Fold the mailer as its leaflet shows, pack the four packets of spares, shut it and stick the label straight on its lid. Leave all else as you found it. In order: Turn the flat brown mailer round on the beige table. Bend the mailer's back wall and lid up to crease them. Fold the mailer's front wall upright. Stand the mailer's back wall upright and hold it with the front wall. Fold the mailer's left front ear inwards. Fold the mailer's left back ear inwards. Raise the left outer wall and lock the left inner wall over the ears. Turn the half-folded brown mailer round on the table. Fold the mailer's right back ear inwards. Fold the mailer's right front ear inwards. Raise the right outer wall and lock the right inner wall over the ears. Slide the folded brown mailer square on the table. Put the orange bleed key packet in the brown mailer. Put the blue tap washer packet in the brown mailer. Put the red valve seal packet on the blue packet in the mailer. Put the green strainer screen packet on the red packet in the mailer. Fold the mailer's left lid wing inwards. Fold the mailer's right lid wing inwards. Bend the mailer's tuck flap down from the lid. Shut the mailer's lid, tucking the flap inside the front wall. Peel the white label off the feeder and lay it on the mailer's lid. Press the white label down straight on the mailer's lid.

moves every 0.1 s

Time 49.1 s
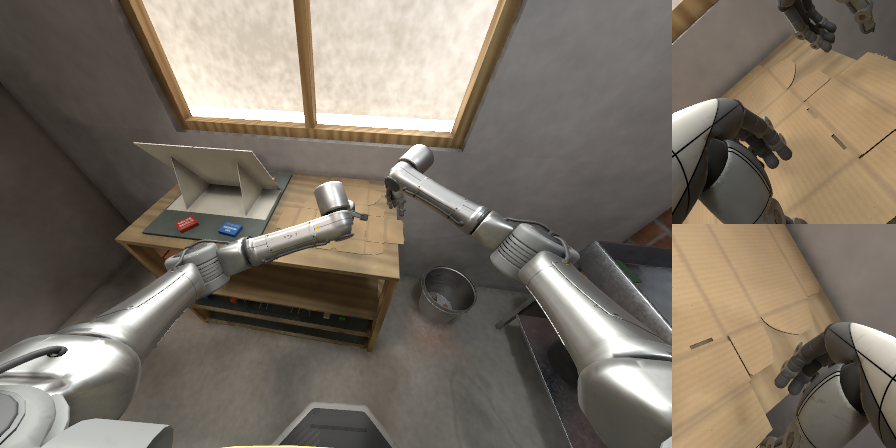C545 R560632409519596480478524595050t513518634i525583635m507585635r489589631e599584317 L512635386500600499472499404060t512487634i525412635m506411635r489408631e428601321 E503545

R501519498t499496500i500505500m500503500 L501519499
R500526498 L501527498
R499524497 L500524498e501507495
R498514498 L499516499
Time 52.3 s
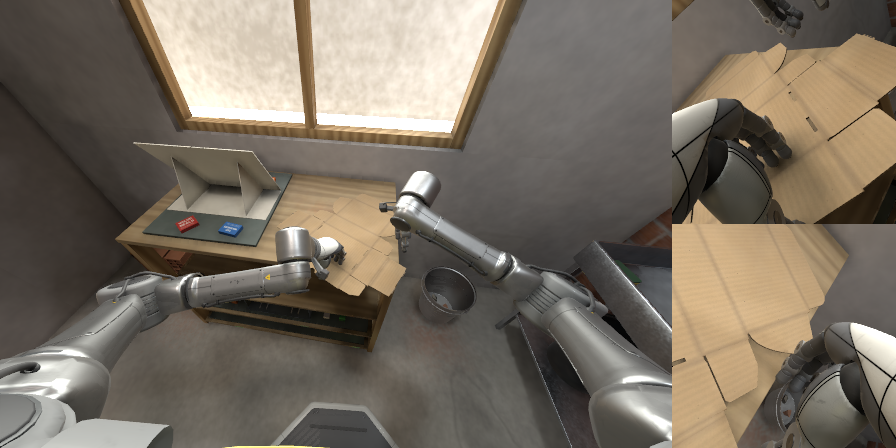C545 R558632373505594467514532594058t512513634i525588635m507588635r489589631e611600301 L499645353500600501438500422063t512489634i525410635m507409635r489408631e400606305 E503545

R514483554496501505500 Li499499500
R514484554496501505500
R515484554496501505500
R514484554496500505500
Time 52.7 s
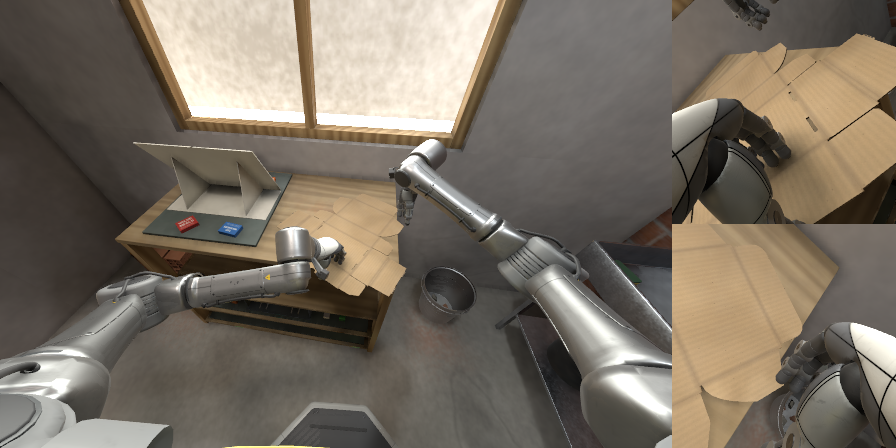C545 R563626395497591460513540591058t512513634i525588635m507588635r489589631e603589313 L499645353500600501438500422064t512489634i524410635m507409635r489408631e400606305 E503545

R511486542497500504500
R506492521
Lm500501501
hold
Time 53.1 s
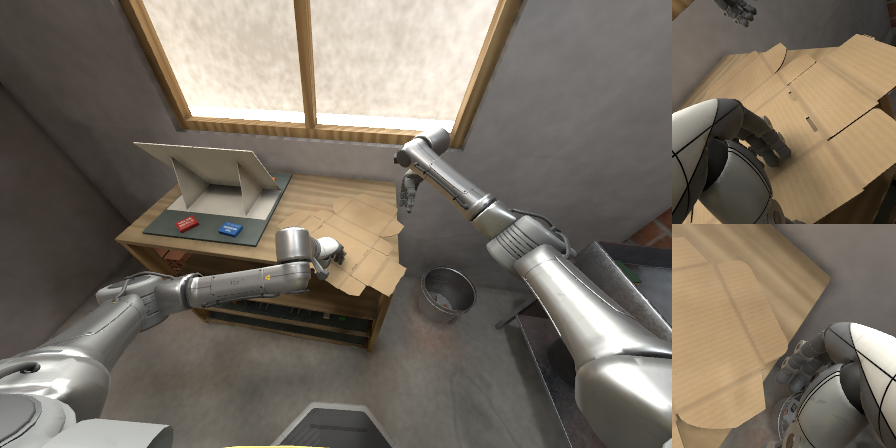C545 R566623403495590457511543590058t512513634i525588635m507588635r489589631e597581320 L500645353500600501437500422064t512489634i524409635m507409635r489408631e400606304 E503545

hold
hold
hold
R499500500
hold
